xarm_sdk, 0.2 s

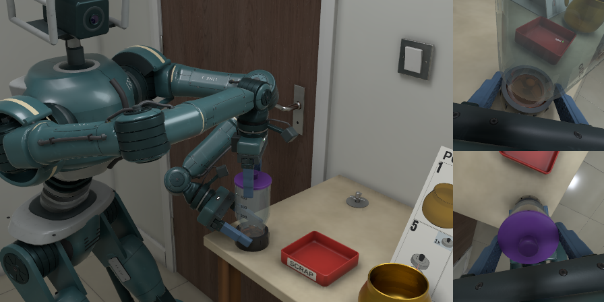R 430 72 158, 0 0 -100, 23 -97 0, 82. L 429 71 30, 87 10 -47, 12 -99 0, 78. Base. Camera 903 -986 781, -41 81 -43, 89 45 -1
right.set_servo_cartesian([430.1, 71.8, 158.1, 180.0, 0.1, 13.3])
right.set_gripper_position(633)
left.set_servo_cartesian([428.9, 71.5, 30.4, 179.4, -61.7, 7.5])
left.set_gripper_position(600)
base.move(0.0, 0.0, 0.0)

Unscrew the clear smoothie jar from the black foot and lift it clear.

right.set_servo_cartesian([429.1, 71.5, 158.1, 180.0, 0.1, 37.8])
right.set_gripper_position(543)
left.set_servo_cartesian([428.9, 71.4, 31.2, 179.6, -61.9, 7.3])
left.set_gripper_position(500)
